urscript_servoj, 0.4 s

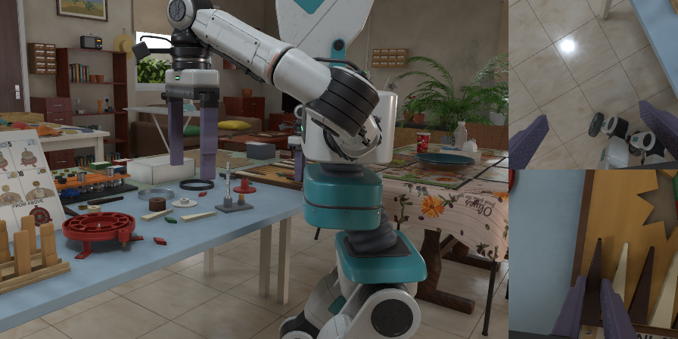R joints 87 136 -92 122 90 -86 19, 124 -563 45, 0 1 -100, -56 -83 0, 21. L joints 144 74 -113 101 -69 115 -117, 360 419 271, 0 0 -100, 56 -83 0, 128. Torso joints 291. Base. Camera 201 1207 427, 6 -98 -20, -100 -6 3
servoj([1.5211, 2.3804, -1.5991, 2.1271, 1.5731, -1.5026, 0.3350]) # right
rq_move(213) # right
servoj([2.5179, 1.2904, -1.9801, 1.7697, -1.2110, 2.0143, -2.0334]) # left
rq_move(0) # left
set_torso([0.291])
set_base([0.000, 0.000, 0.0000])

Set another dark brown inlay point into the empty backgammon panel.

servoj([1.5249, 2.3814, -1.6087, 2.1289, 1.5623, -1.4961, 0.3482]) # right
rq_move(230) # right
servoj([2.5224, 1.2836, -1.9768, 1.7608, -1.2066, 2.0218, -2.0345]) # left
set_torso([0.287])
set_base([0.000, 0.000, 0.0002])
